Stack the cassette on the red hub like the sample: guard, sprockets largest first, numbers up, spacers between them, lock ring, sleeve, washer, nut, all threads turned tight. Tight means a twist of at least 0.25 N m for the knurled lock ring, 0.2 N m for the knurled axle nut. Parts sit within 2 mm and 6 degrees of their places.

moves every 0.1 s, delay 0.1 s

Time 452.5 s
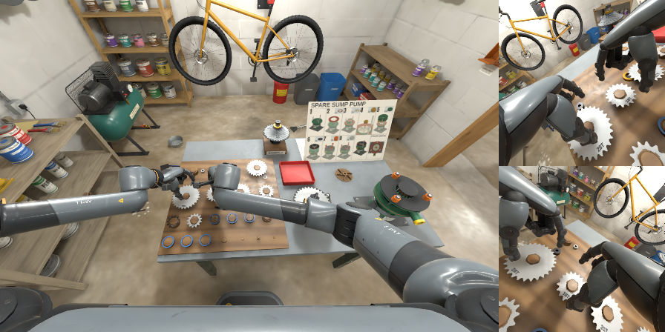C551 R457654350477597494479501598050t517501624i528592625m506544575r487540567e556603290 L430656349523597494480499402050t516499624i528409625m506456575r487460566e376558265 E500550

R462512502500506502500 L461511505499495499500
R472510501500505501500 L471509504499496499500
R486505501 L485504503
R497502501 L496501500
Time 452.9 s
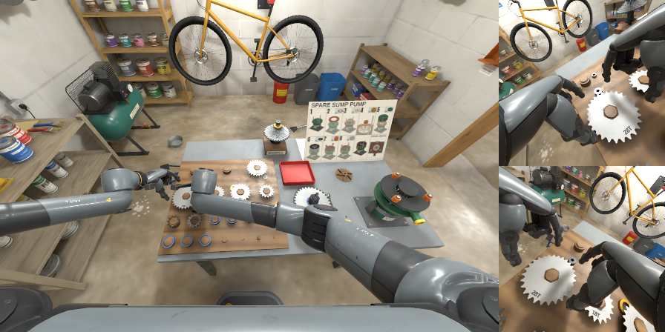C551 R445658351475597494487502599050t517501624i528592625m506544575r487540567e541603288 L418660351526596495486498401050t516499624i528409625m506456575r487460566e376557264 E500550

hold
hold
hold
R500500500
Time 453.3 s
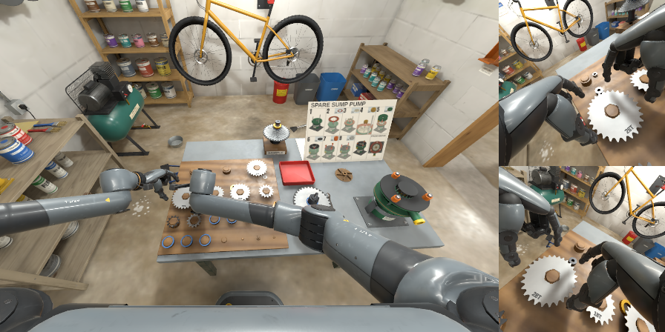C551 R444659351475597495487502599050t517501624i528592625m506544575r487540567e540603288 L417660351525597495486498401050t516499624i528409625m506456575r487460566e375557264 E500550

R500505500 L500505500500499500500
R500513501501501501500e498500499 L501514501
R500518502 L502519501
R500517502501501500500 L501518501
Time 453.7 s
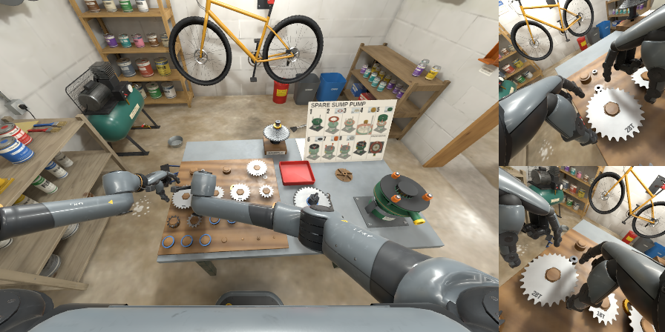C550 R444663352474597496487501599050t517501624i528592625m506544575r487540567e539603288 L417665351526597495487498401050t516499624i528409625m506456575r487460566e376562265 E500550

R500515500e497498501 L500516500
R500512500e499496504 L500513500
R500508500e498496504 L501509500
R497504499e497496503 L504504499
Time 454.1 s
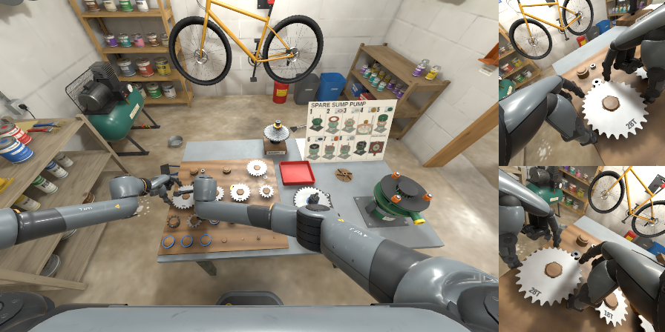C551 R444669352475597496488501599050t517501624i528592625m506544575r487540567e538602288 L418671351526597495487498401050t516499624i528409625m506456575r487460566e378567265 E500550

R495501499e496495504 L505501499
R495500499e496495504 L505500498
R496499499e497495504 L505500499
R496499499e497495503 L505499499
